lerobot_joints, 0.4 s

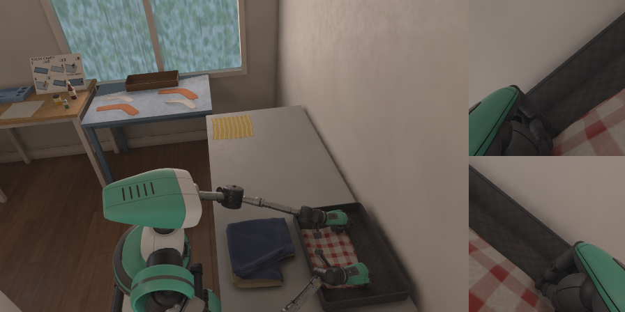R joints 75 26 -59 68 19 -41 47, 795 -133 19, 45 5 -89, 89 7 46, 0, tips 14 51 121, 23 51 126, 4 52 125, -13 47 122, -28 49 109. L joints 79 15 -62 52 12 -33 51, 830 90 17, 51 -4 -86, -85 9 -51, 0, tips 21 -44 80, 17 -48 125, 6 -44 74, -10 -40 66, -22 -39 60. Torso joints 149. Base. Camera 292 -729 1173, 6 78 -62, 99 -13 -6
{"right_j1.pos": 75.3, "right_j2.pos": 25.8, "right_j3.pos": -59.4, "right_j4.pos": 67.6, "right_j5.pos": 18.8, "right_j6.pos": -40.8, "right_j7.pos": 47.2, "right_grip.pos": 0, "right_thumb_x.pos": 13.6, "right_thumb_y.pos": 50.8, "right_thumb_z.pos": 121.4, "right_index_x.pos": 22.7, "right_index_y.pos": 50.8, "right_index_z.pos": 125.7, "right_middle_x.pos": 4.1, "right_middle_y.pos": 52.1, "right_middle_z.pos": 125.4, "right_ring_x.pos": -12.5, "right_ring_y.pos": 47.0, "right_ring_z.pos": 121.6, "right_little_x.pos": -27.6, "right_little_y.pos": 48.9, "right_little_z.pos": 109.3, "left_j1.pos": 79.3, "left_j2.pos": 14.7, "left_j3.pos": -62.0, "left_j4.pos": 52.0, "left_j5.pos": 11.7, "left_j6.pos": -33.5, "left_j7.pos": 50.5, "left_grip.pos": 0, "left_thumb_x.pos": 20.9, "left_thumb_y.pos": -44.0, "left_thumb_z.pos": 80.2, "left_index_x.pos": 17.1, "left_index_y.pos": -48.1, "left_index_z.pos": 124.6, "left_middle_x.pos": 6.3, "left_middle_y.pos": -43.9, "left_middle_z.pos": 73.9, "left_ring_x.pos": -9.9, "left_ring_y.pos": -40.3, "left_ring_z.pos": 66.2, "left_little_x.pos": -22.0, "left_little_y.pos": -38.6, "left_little_z.pos": 59.7, "t1.pos": 149.5, "forward.pos": 0.0, "left.pos": 0.0, "turn_left.pos": 0.0}

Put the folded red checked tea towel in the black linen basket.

{"right_j1.pos": 75.4, "right_j2.pos": 25.7, "right_j3.pos": -59.4, "right_j4.pos": 67.3, "right_j5.pos": 18.8, "right_j6.pos": -40.7, "right_j7.pos": 47.1, "right_grip.pos": 0, "right_thumb_x.pos": 18.8, "right_thumb_y.pos": 71.1, "right_thumb_z.pos": 111.0, "right_index_x.pos": 19.7, "right_index_y.pos": 34.3, "right_index_z.pos": 118.4, "right_middle_x.pos": 4.4, "right_middle_y.pos": 43.7, "right_middle_z.pos": 120.9, "right_ring_x.pos": -12.5, "right_ring_y.pos": 47.2, "right_ring_z.pos": 121.5, "right_little_x.pos": -27.5, "right_little_y.pos": 49.7, "right_little_z.pos": 109.3, "left_j1.pos": 81.9, "left_j2.pos": 18.0, "left_j3.pos": -61.5, "left_j4.pos": 54.7, "left_j5.pos": 21.2, "left_j6.pos": -37.7, "left_j7.pos": 43.3, "left_grip.pos": 0, "left_thumb_x.pos": 20.7, "left_thumb_y.pos": -44.3, "left_thumb_z.pos": 80.3, "left_index_x.pos": 17.1, "left_index_y.pos": -47.1, "left_index_z.pos": 124.6, "left_middle_x.pos": 6.3, "left_middle_y.pos": -43.9, "left_middle_z.pos": 73.8, "left_ring_x.pos": -9.7, "left_ring_y.pos": -40.2, "left_ring_z.pos": 66.6, "left_little_x.pos": -22.0, "left_little_y.pos": -38.6, "left_little_z.pos": 59.6, "t1.pos": 149.4, "forward.pos": 0.0, "left.pos": 0.0, "turn_left.pos": 0.0}
